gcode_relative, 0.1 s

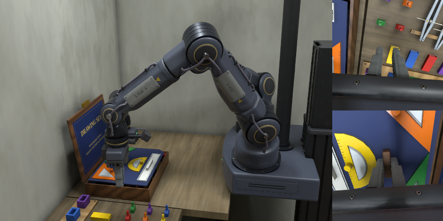R 531 133 74, 0 0 -100, 100 0 0, 11. L 462 362 121, 0 0 -100, -16 99 0, 16. Base. Camera 92 1321 695, 21 -92 -33, -98 -22 -3

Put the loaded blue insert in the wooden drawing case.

T1 G91 G1 X-0.2 Y-0.3 Z-1.9 A0.0 B0.0 C0.0 S0.0
